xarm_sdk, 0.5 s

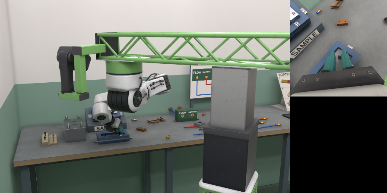R 630 -401 871, 1 -74 -67, -100 -1 0, 22. Base. Camera -327 1020 1455, 47 -85 -22, -88 -48 -1
arm.set_servo_cartesian([630.3, -400.9, 870.8, -179.8, -47.9, -89.8])
arm.set_gripper_position(196)
base.move(0.0, 0.0, 0.0)

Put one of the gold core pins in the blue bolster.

arm.set_servo_cartesian([632.4, -398.4, 889.6, -179.7, -47.9, -89.1])
base.move(0.0, 0.1, 0.0)
